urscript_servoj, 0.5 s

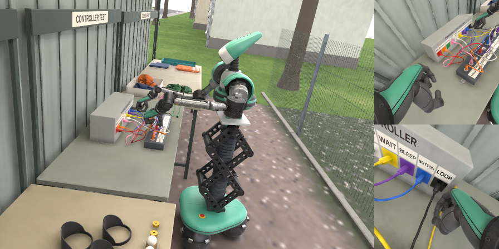R joints 29 26 -14 81 30 -63 18, 600 -267 859, 1 20 -98, 99 -11 -1, 0, tips 18 40 107, 19 52 109, 6 44 74, -10 40 66, -22 39 59. L joints 78 80 -74 82 120 -66 -29, 487 406 1041, -16 -25 -95, -86 51 1, 12, tips 17 -28 106, 17 -66 108, 7 -44 74, -9 -40 66, -21 -39 60. Torso joints 313. Base. Camera 485 1888 1646, -11 -93 -36, -99 6 13
servoj([0.5011, 0.4582, -0.2382, 1.4221, 0.5321, -1.1057, 0.3222]) # right
rq_move(255) # right
set_thumb([0.018, 0.040, 0.107]) # right
set_index([0.019, 0.052, 0.109]) # right
set_middle([0.006, 0.044, 0.074]) # right
set_ring([-0.010, 0.040, 0.066]) # right
set_little([-0.022, 0.039, 0.059]) # right
servoj([1.3554, 1.3936, -1.2848, 1.4393, 2.0889, -1.1533, -0.5110]) # left
rq_move(223) # left
set_thumb([0.017, -0.028, 0.106]) # left
set_index([0.017, -0.066, 0.108]) # left
set_middle([0.007, -0.044, 0.074]) # left
set_ring([-0.009, -0.040, 0.066]) # left
set_little([-0.021, -0.039, 0.060]) # left
set_torso([0.313])
set_base([0.000, 0.000, 0.0000])

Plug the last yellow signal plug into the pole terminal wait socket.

servoj([0.4837, 0.4488, -0.2409, 1.3921, 0.5247, -1.0530, 0.3097]) # right
set_thumb([0.018, 0.041, 0.105]) # right
set_index([0.020, 0.049, 0.106]) # right
set_middle([0.006, 0.044, 0.069]) # right
set_ring([-0.010, 0.040, 0.062]) # right
set_little([-0.021, 0.040, 0.056]) # right
set_index([0.018, -0.066, 0.107]) # left
set_middle([0.007, -0.044, 0.075]) # left
set_base([0.000, 0.000, -0.0001])
